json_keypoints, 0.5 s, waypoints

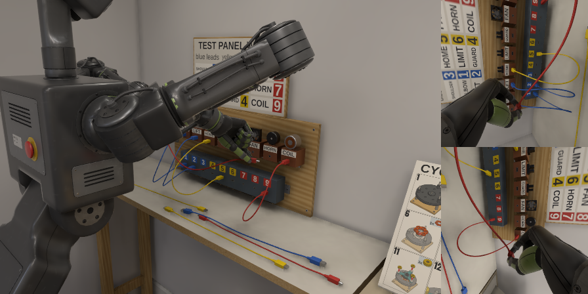R 427 -188 226, 30 -63 -71, 90 43 -1, 1, tips 15 35 124, 16 57 125, 7 45 63, -10 43 56, -22 42 50. L 427 186 227, 30 64 -71, -91 42 0, 1, tips 15 -35 124, 16 -57 125, 7 -45 63, -10 -43 56, -22 -41 51. Base. Camera -296 -762 509, 70 66 -27, 69 -73 1
{"right": {"points": [390.9, -112.3, 311.3, 417.5, -192.6, 225.6, 436.2, -183.6, 225.5], "thumb": [15.0, 35.2, 124.0], "index": [16.2, 57.2, 125.2], "middle": [6.9, 44.7, 62.9], "ring": [-10.2, 43.3, 55.8], "little": [-22.1, 41.9, 50.5]}, "left": {"points": [391.1, 109.5, 311.8, 418.0, 190.8, 227.1, 436.9, 181.9, 227.2], "thumb": [15.2, -35.4, 124.0], "index": [15.9, -57.3, 125.2], "middle": [6.5, -45.4, 62.9], "ring": [-10.1, -43.1, 55.9], "little": [-21.7, -41.4, 50.8]}, "base": [0.0, 0.0, 0.000]}

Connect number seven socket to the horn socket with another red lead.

{"right": {"points": [404.0, -123.7, 300.6, 449.5, -194.4, 214.4, 464.9, -181.6, 214.4], "thumb": [17.0, 46.2, 121.0], "index": [17.4, 47.1, 121.8], "middle": [6.9, 44.7, 62.7], "ring": [-10.3, 43.5, 55.7], "little": [-21.3, 41.1, 51.1]}, "left": {"points": [393.4, 54.5, 264.1, 447.2, 119.7, 178.3, 461.2, 105.4, 178.6], "thumb": [16.8, -46.9, 120.2], "index": [17.1, -46.7, 121.4], "middle": [6.5, -45.5, 63.0], "ring": [-10.2, -43.4, 55.6], "little": [-21.3, -41.4, 50.9]}, "base": [0.0, 0.2, 0.000]}
